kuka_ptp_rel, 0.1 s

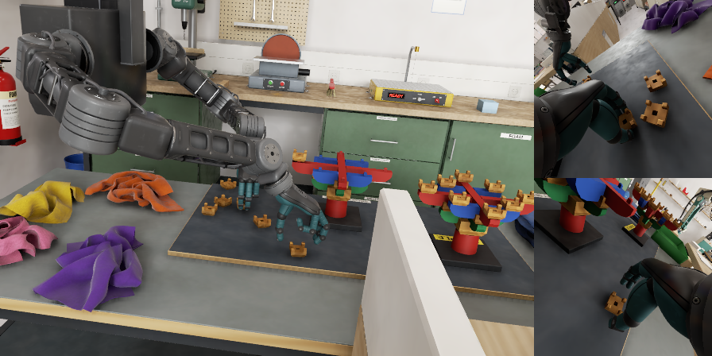R joints 79 41 -99 92 -127 46 -132, 617 -137 57, 0 0 -100, 94 34 0, 70, tips 15 4 124, 24 89 125, 7 89 125, -10 40 66. L joints 34 45 -59 118 57 -58 -8, 414 64 29, 0 0 -100, -39 92 0, 33, tips 15 -21 125, 24 -70 126, 7 -69 126, -10 -40 66. Torso joints 337. Base. Camera 783 -1106 549, -24 91 -34, 96 28 7

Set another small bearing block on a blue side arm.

R: GRIP(70.2)
L: PTP_REL {A1 0.59, A2 0.19, A3 0.43, A4 0.79, A5 0.53, A6 -0.90, A7 0.50}
L: GRIP(17.7)
L: SET_thumb({thumb_x 0.0, thumb_y -4.8, thumb_z -1.0})
L: SET_index({index_x 0.0, index_y 2.9, index_z -0.2})
L: SET_middle({middle_x -1.0, middle_y 1.4, middle_z 0.1})
L: SET_ring({ring_x 0.0, ring_y 0.0, ring_z -2.0})
